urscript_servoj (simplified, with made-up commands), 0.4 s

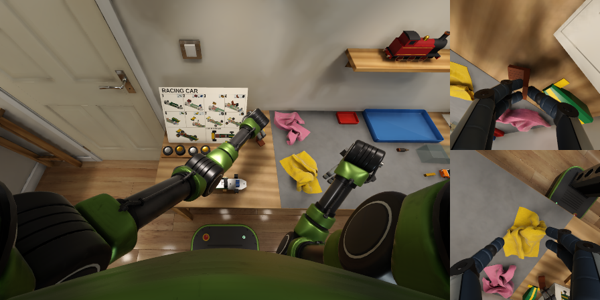R joints 35 -8 131 -12 -87 -164, 357 -444 993, -2 3 -100, -57 82 4, 67, tips 0 -43 146, 12 41 147, -12 41 147. L joints -37 37 45 -26 -58 -93, 622 -183 859, 3 -38 -92, 83 52 -18, 3, tips 0 10 145, 12 -10 146, -12 -10 146. Torso joints 697. Base. Head 0 62. Camera 98 -2 1684, 47 0 -88, 0 -100 0
right: servoj([0.6189, -0.1326, 2.2903, -0.2113, -1.5258, -2.8539])
right: rq_move(120)
right: set_thumb([0.000, -0.043, 0.146])
right: set_index([0.012, 0.041, 0.147])
right: set_middle([-0.012, 0.041, 0.147])
left: servoj([-0.6426, 0.6492, 0.7860, -0.4545, -1.0079, -1.6230])
left: rq_move(249)
left: set_thumb([0.000, 0.010, 0.145])
left: set_index([0.012, -0.010, 0.146])
left: set_middle([-0.012, -0.010, 0.146])
set_torso([0.697])
set_base([0.000, 0.000, 0.0000])
set_head([-0.0005, 1.0837])

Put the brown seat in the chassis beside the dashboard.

right: servoj([0.6186, -0.1333, 2.2917, -0.2116, -1.5262, -2.8538])
right: rq_move(119)
right: set_thumb([0.000, -0.042, 0.145])
right: set_index([0.012, 0.042, 0.147])
right: set_middle([-0.012, 0.042, 0.147])
left: servoj([-0.6616, 0.4357, 1.3451, -0.4866, -1.4121, -1.5741])
left: rq_move(255)
left: set_thumb([0.000, -0.002, 0.139])
left: set_index([0.012, 0.000, 0.142])
left: set_middle([-0.012, 0.000, 0.142])
set_base([0.000, 0.000, -0.0001])
